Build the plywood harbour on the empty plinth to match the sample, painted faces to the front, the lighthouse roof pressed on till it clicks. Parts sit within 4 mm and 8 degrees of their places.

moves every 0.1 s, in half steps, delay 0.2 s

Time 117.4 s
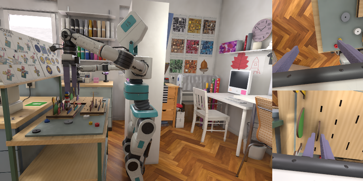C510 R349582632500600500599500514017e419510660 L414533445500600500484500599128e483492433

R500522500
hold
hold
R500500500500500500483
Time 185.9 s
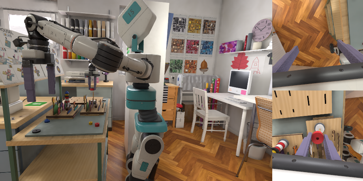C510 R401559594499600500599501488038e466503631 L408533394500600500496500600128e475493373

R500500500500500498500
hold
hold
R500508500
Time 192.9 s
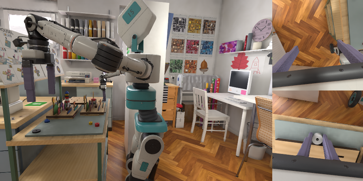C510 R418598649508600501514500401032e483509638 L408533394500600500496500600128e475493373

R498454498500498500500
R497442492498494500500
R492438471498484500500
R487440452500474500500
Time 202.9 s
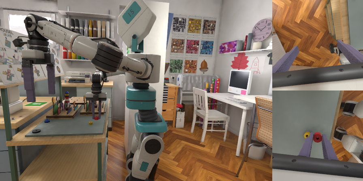C510 R434588496499600499599501511028e428519571 L408533394500600500496500600128e475493373

R471470593502506498500
R471470595502506500500
R469472595502508500500
R469472593
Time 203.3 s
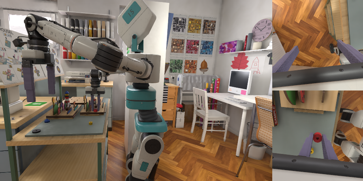C510 R427581517500600499600500506028e432514592 L408533394500600500496500600128e475493373

R469470593502506498500
R469470593502508500500
R471470593500506500500
R469470593500506500500
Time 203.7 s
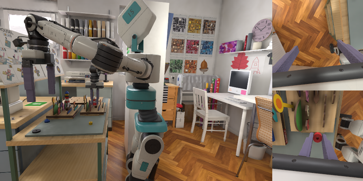C510 R420575537500600500600500501028e442510609 L408533394500600500496500600128e475493373

R469470593502506500500
R469472593502506500500
R469470593502506500500
R469470593500506500500
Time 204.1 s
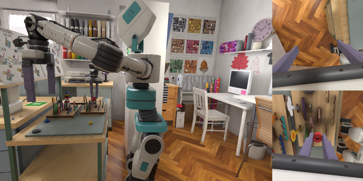C510 R413568558500600500600500496028e453507622 L408533394500600500496500600128e475493373

R471470593500508500500e538484530
R471472593502508500500e535480521
R469474591502506500500e528490518
R470478587502506500500e524492513
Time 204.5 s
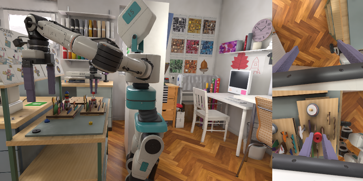C510 R407562578500600499600500491028e462503629 L408533394500600500496500600128e475493373

R479492566e513498508
R486504540502502500500
R493508519
hold
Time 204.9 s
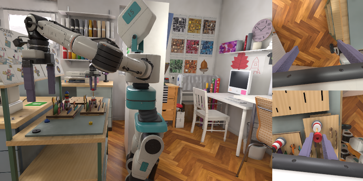C510 R402559593500600500599500488028e466503631 L408533394500600500496500600128e475493373

R500500500
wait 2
R500506500
R500512500
R500516500
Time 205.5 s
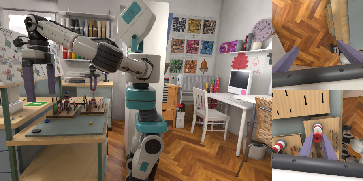C510 R402560594500600500599500488028e466503631 L408533394500600500496500600128e475493373

R500512500
R500506500
hold
hold
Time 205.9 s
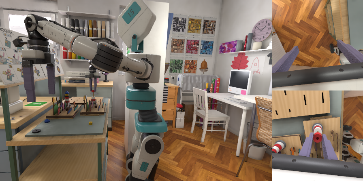C510 R402563594500600500599500488028e466504631 L408533394500600500496500600128e475493373

R500516500
R500532500
R500544500
R500546500
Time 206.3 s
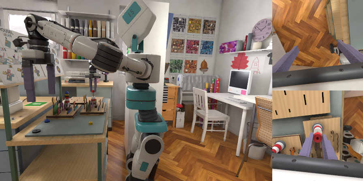C510 R402565594500600500599500488028e466505631 L408533394500600500496500600128e475493373

R500538500
R500522500500500502510
R500510500
hold
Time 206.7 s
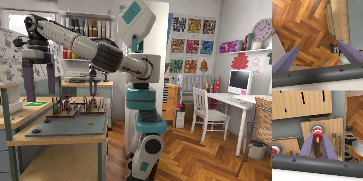C510 R402574593500600500599500488028e467507631 L408533394500600500496500600128e475493373

hold
R500498500
R500486500
R500470500
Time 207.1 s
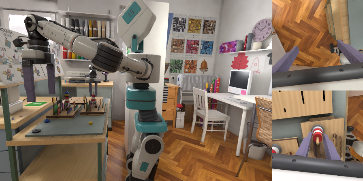C510 R402575593500600500599500488038e467507631 L408533394500600500496500600128e475493373

R498454498
R495444491500502498518
R484444471500504498500
R473450450500504500500
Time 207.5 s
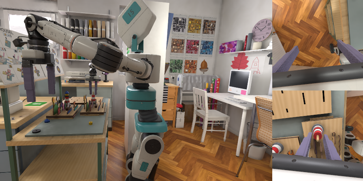C510 R402567593500600500599500488038e466505631 L408533394500600500496500600128e475493373

R461470432500506500500e443484460
R454492421500508500500
R453502415500510500500
R453502415500510500500
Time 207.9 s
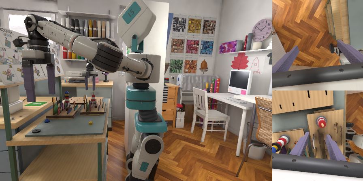C510 R395558581500600500599500484056e454502622 L408533394500600500496500600128e475493373

R453502419500508500500
R456502423500506502500
R466502441500506502500
R479500463
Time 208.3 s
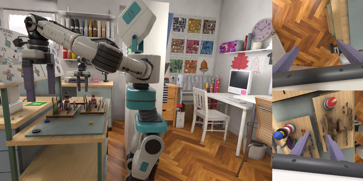C510 R384559563501600500597499477056e440502608 L408533394500600500496500600128e475493373

R488500482500502502500
hold
R500500500
hold
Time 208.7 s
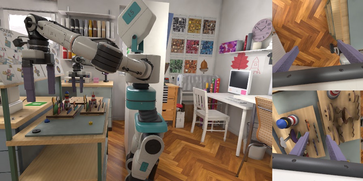C510 R380559556500600500597500474056e437502603 L408533394500600500496500600128e475493373

hold
hold
B500500503
B500500512
B500500524
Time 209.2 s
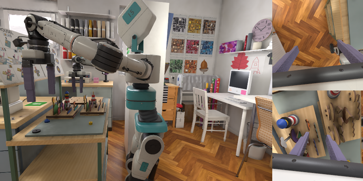C510 R380559556500600500597500474056e437502603 L408533394500600500496500600128e475493373

R501500496 L502500498 B500500537
L503500496 B500500548
B500500557
R498500498 B500500565
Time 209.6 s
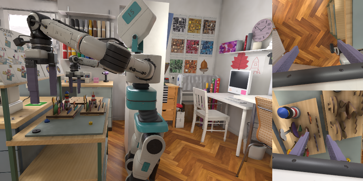C510 R376559543500600500599500483056e427502594 L418533385500600500488500599128e489493369

B500500571
L502500498 B500500574
B500500575
B500500574
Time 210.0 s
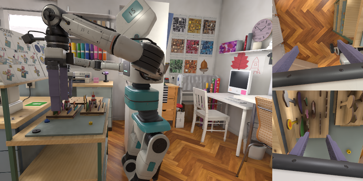C510 R371559513500600500600500503056e409502572 L445533367500600500468500595128e518493366

B500500571
B500500565
B500500557
L498500502 B500500548
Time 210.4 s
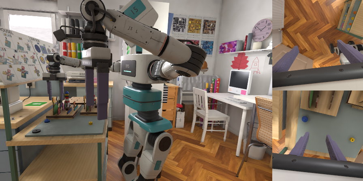C510 R372559480500600500597500525056e397502547 L477533353500600500447500585128e548493369

R500500502 B500500538
B500500526
R500500502 L498500500 B500500513
R497500504 L496500501
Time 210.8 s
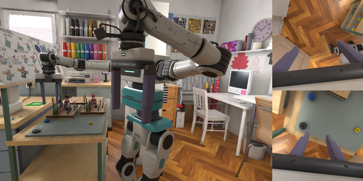C510 R377559460500600500592500538056e393502532 L498533349500600500436500577128e564493374

hold
hold
hold
R498502500
